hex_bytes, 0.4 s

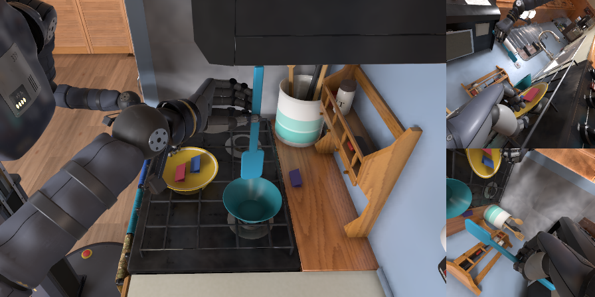R 51 334 466, 96 21 20, -24 15 96, 2, tips 15 38 124, 20 56 126, 4 54 125, -12 52 121, -27 50 109. L -170 658 724, 46 77 -45, -55 64 53, 17, tips 15 -32 123, 21 -64 125, 4 -64 125, -13 -66 121, -27 -68 109. Camera 711, 0 66 75, 100 0 0

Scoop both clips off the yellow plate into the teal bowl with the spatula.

800800800800800800FFF8008008008008008008008008008008008008008008008027908BD800800800C407F98828278007BF8098007D9807800800800800800800
